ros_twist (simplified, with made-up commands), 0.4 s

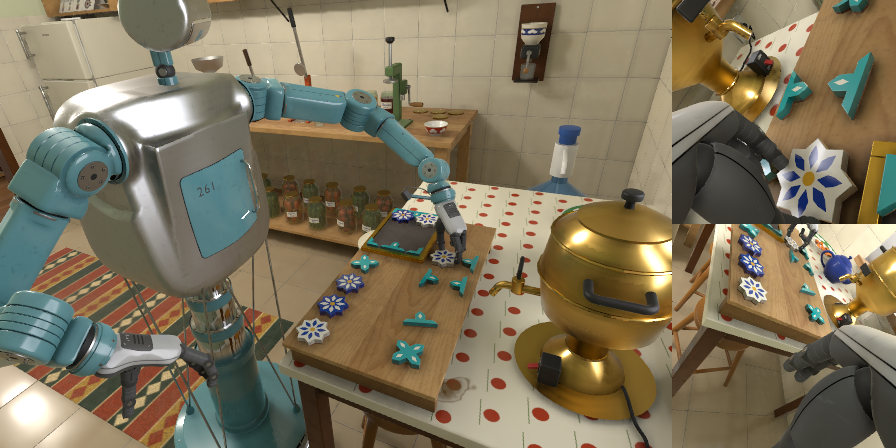R 307 -369 196, 0 0 -100, 57 82 0, 96, tips 15 -12 123, 21 106 124, 4 106 125. L 577 306 87, 0 0 -100, -76 65 -1, 31, tips 15 -15 124, 15 -78 125, 6 -44 71. Base. Camera 750 -607 694, -42 77 -48, 89 45 -8

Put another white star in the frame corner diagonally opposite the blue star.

right_twist: {linear: {x: 0.000, y: 0.000, z: 0.000}, angular: {x: 0.00, y: 0.00, z: 0.00}}
right_gripper: {position: 0.096}
right_thumb: {thumb_x: 0.000, thumb_y: 0.000, thumb_z: 0.000}
right_index: {index_x: 0.000, index_y: 0.000, index_z: 0.000}
right_middle: {middle_x: 0.000, middle_y: 0.000, middle_z: 0.000}
left_twist: {linear: {x: -0.010, y: 0.005, z: 0.051}, angular: {x: 0.02, y: 0.01, z: 0.13}}
left_gripper: {position: 0.015}
left_thumb: {thumb_x: 0.000, thumb_y: -0.006, thumb_z: -0.001}
left_index: {index_x: 0.000, index_y: 0.006, index_z: -0.003}
left_middle: {middle_x: 0.000, middle_y: 0.000, middle_z: -0.011}
cmd_vel: {linear: {x: 0.000, y: 0.000}, angular: {z: 0.000}}
